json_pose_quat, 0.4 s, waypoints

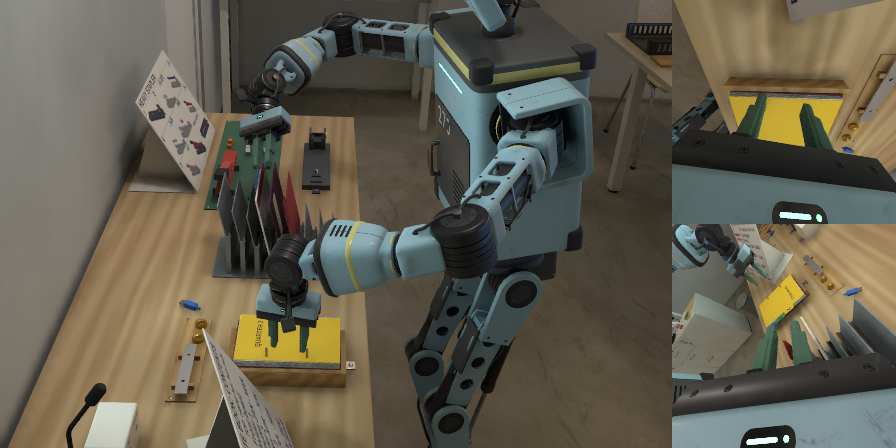R 486 -85 1069, 12 86 -50, 81 -38 -44, 18. L 478 360 906, -2 -15 -99, 94 -35 3, 45. Base. Camera 633 1624 1916, -16 -85 -51, -99 16 4
{"right": {"position": [0.486, -0.085, 1.069], "rotation": [0.414, -0.782, -0.373, -0.277], "gripper": 0.018}, "left": {"position": [0.478, 0.360, 0.906], "rotation": [0.053, 0.819, 0.569, -0.052], "gripper": 0.045}, "base": [0.000, 0.000, 0.000]}

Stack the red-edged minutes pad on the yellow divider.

{"right": {"position": [0.486, -0.249, 1.064], "rotation": [0.303, -0.737, -0.570, -0.201]}, "left": {"position": [0.478, 0.359, 0.906]}}
